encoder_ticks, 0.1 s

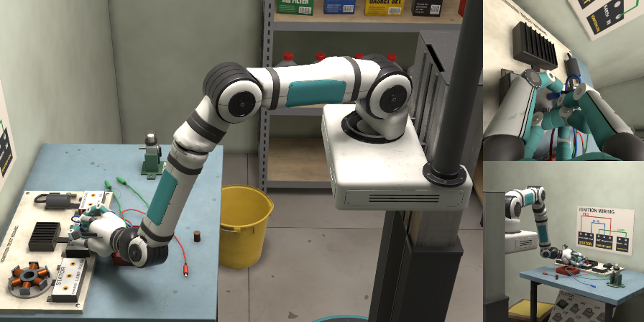R joints -23 74 82 71 -67 64, 758 61 65, 74 -62 -24, -63 -77 6, 19, tips 0 -15 138, -15 5 112, 12 17 141, -10 15 139, 21 7 87. Torso joints 808. Base. Camera 377 1340 1145, -1 -82 -57, -100 0 1
1785,2892,2978,2851,1290,2771,19,0,-15,138,-15,5,112,12,17,141,-10,15,139,21,7,87,808,0,0,2048

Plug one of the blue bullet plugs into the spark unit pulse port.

1785,2893,2978,2851,1291,2772,23,0,-14,136,-21,7,101,14,21,145,-12,17,143,19,6,93,808,0,0,2048
